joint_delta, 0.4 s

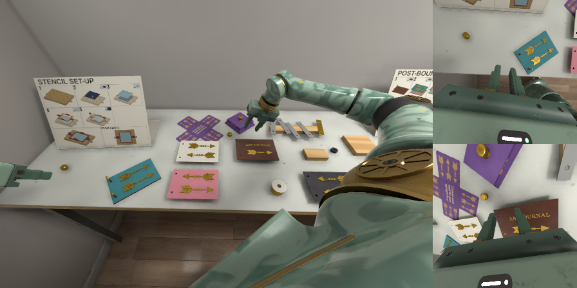R joints 39 78 -40 100 -122 82 33, 461 -458 98, 26 13 -96, -60 -75 -27, 40. L joints 76 48 -65 93 -126 84 -28, 583 221 170, 34 -33 -88, -70 -71 0, 19. Torso joints 352. Base. Head -34 47. Camera 127 -45 537, 56 -38 -73, -57 -83 0

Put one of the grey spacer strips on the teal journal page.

R502532467434405541495500 B500500500
